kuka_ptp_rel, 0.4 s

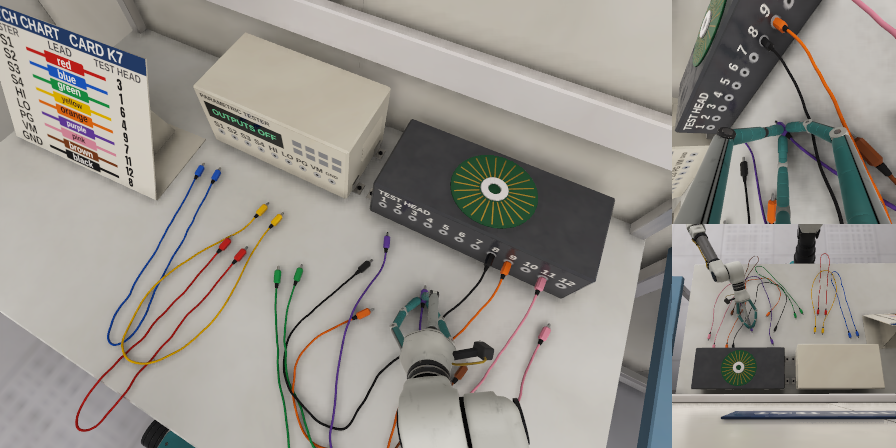R joints 117 82 -120 111 -111 35 26, 631 -344 17, 71 17 -68, -66 -16 -73, 7, tips 0 -8 198, 10 4 199, -11 4 199. Torso joints 266. Base. Camera 386 -288 724, 40 21 -89, 47 -88 0

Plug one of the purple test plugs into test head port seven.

PTP_REL {A1 2.81, A2 0.79, A3 4.75, A4 1.28, A5 -2.35, A6 7.70, A7 6.82}
GRIP(0.0)
